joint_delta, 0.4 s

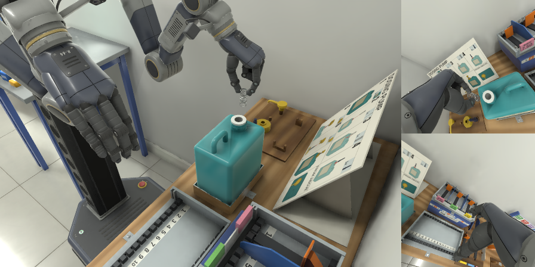R joints -24 52 21 105 -22 -115 -11, 517 -153 397, 0 0 -100, 100 0 0, 96, tips 15 -12 123, 21 106 124, 4 106 125, -13 107 122, -28 104 102. L joints -1 32 -3 106 -10 -102 14, 526 206 292, 0 1 -100, -97 -26 0, 5, tips 15 -33 124, 16 -60 124, 7 -45 63, -10 -43 56, -22 -42 51. Torso joints 692. Base. Camera 878 -307 694, -53 53 -66, 74 67 -5

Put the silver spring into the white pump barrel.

Rt500500500 L471479486477483535543495t501489497i501510497m500500500r500501500l500500500 B500500500
